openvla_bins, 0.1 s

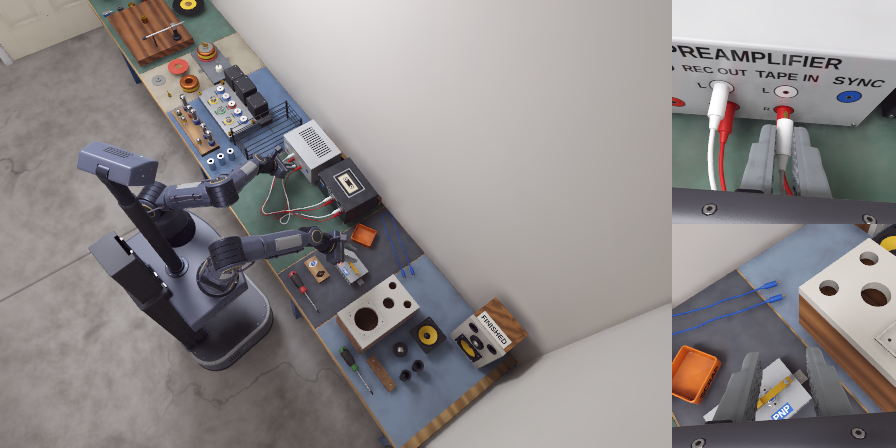R 63 113 1652, 68 32 66, 1 90 -44, 34. L -201 -255 2016, 56 -7 82, 58 74 -34, 12. Base. Camera 1779, 4 -45 -89

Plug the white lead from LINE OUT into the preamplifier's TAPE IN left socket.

128 128 128 128 128 128 78 130 127 129 128 128 128 0 128 128 128
